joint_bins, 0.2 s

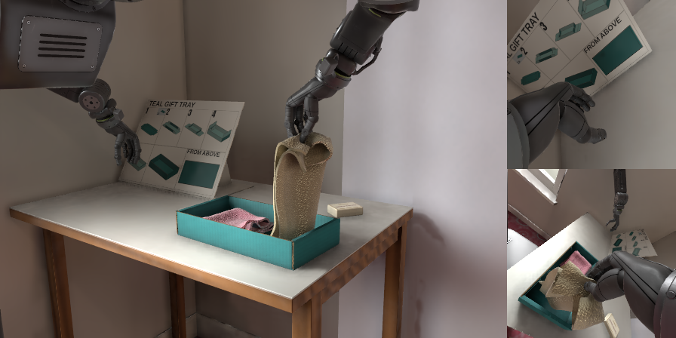R joints 81 77 -96 108 117 -57 -64, 424 -278 965, 0 0 -100, 13 99 0, 1, tips 14 39 101, 18 53 106, 5 52 106, -10 45 102, -23 46 92. L joints 79 62 -111 99 45 -41 65, 526 316 853, -9 0 -100, -100 -4 9, 43, tips 12 -12 105, 18 -67 105, 3 -68 105, -11 -68 102, -24 -69 92. Torso joints 769. Base. Camera -332 -656 1082, 82 53 -20, 54 -84 -1

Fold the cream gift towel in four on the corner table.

128 128 128 128 128 128 127 0 128 128 128 128 128 128 128 128 128 128 128 128 128 128 128 128 128 128 128 128 128 128 137 128 128 128 128 128 128 128 128 128 128 128 128 128 128 128 128 128 128 128
